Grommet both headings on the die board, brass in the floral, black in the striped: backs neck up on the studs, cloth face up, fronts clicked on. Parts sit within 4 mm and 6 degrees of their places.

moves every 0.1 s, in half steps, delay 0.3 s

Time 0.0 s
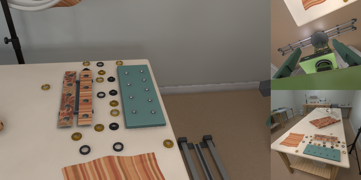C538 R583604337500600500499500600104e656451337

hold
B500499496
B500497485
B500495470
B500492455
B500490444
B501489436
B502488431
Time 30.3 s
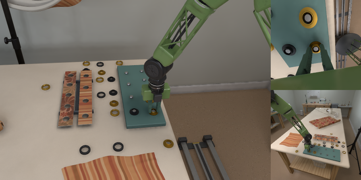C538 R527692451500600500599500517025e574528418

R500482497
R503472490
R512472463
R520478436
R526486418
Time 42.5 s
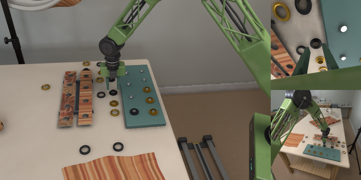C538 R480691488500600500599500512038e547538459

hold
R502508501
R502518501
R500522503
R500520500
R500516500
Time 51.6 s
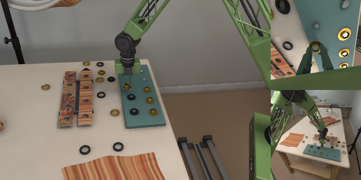C538 R499683487500600500599500512025e560526458

R554506560
R538512542
R521514522
R508514509
R500510503
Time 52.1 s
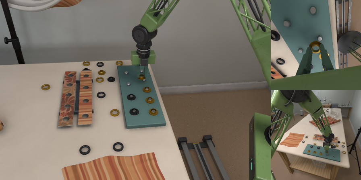C538 R516684507500600500599500512025e570525471

R500506500
hold
hold
hold
R498506499
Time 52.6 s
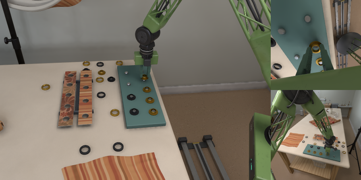C538 R519687510500600500599500512025e570526474

R498512499
R500514500
R500512500
R500512500
R500512500
R500508500
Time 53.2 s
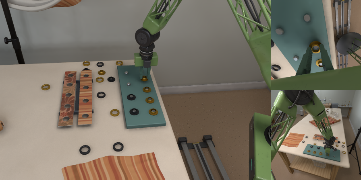C538 R519690510500600500599500512025e568528475

hold
hold
R500500500500500500513
hold
R500498500
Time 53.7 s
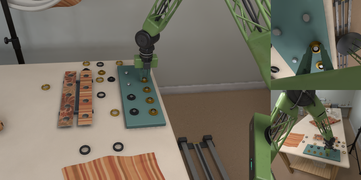C538 R519692510500600500599500512025e567529476

R500494500
R496480502
R485468506
R453470516
R422480529
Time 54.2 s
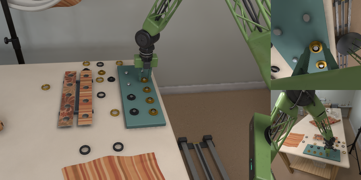C538 R519691510500600500599500512038e567529475

R405492536
R404496537
R404502537
R401502538
R401500538
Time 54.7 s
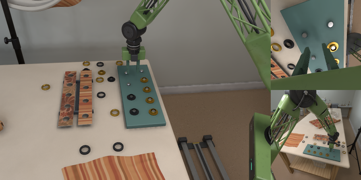C538 R501685516500600500599500512038e564531475

R403502536
R405508536
R412512534
R437520523
R463524513
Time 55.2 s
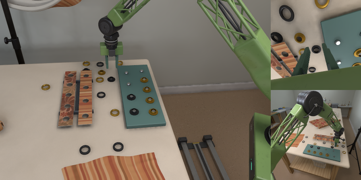C538 R474685527501600500599499512038e550545480

R485520506
R496514502
R500506500
R500504500
hold
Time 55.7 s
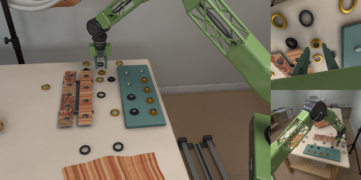C538 R462690531500600500599500512038e540557483

hold
hold
R501510498
R501518498
R500522500
R500520500
